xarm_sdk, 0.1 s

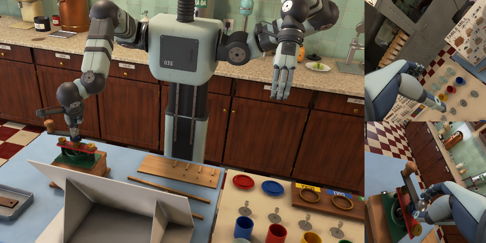R 467 -252 204, -1 0 -100, -87 -49 1, 34, tips 13 16 104, 20 63 105, 5 63 105, -8 34 53. L 438 345 444, 0 0 -100, -100 0 0, 81, tips 13 10 103, 18 -89 104, 3 -89 105, -11 -90 102. Base. Camera 1241 282 776, -84 -19 -51, -25 97 6
right.set_servo_cartesian([467.5, -252.4, 203.8, 179.5, -0.1, -60.9])
right.set_gripper_position(356)
right.move_thumb(13.2, 16.5, 104.3)
right.move_index(19.8, 62.7, 105.4)
right.move_middle(5.2, 63.0, 105.3)
right.move_ring(-8.2, 34.2, 52.5)
left.set_servo_cartesian([438.3, 344.7, 444.4, 179.9, -0.1, -90.0])
left.set_gripper_position(850)
left.move_thumb(12.6, 10.3, 103.3)
left.move_index(17.7, -89.0, 104.3)
left.move_middle(3.4, -89.5, 105.3)
left.move_ring(-10.6, -90.1, 102.1)
base.move(0.0, 0.0, 0.0)

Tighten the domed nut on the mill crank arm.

right.set_servo_cartesian([466.8, -252.5, 204.6, 179.3, 0.4, -33.9])
right.move_thumb(13.6, 15.5, 104.3)
right.move_index(19.8, 63.1, 105.4)
right.move_middle(5.2, 61.8, 105.3)
right.move_ring(-8.2, 33.5, 54.5)
left.set_servo_cartesian([438.0, 344.2, 444.6, 179.9, 0.1, -90.0])
base.move(0.0, 0.2, 0.0)
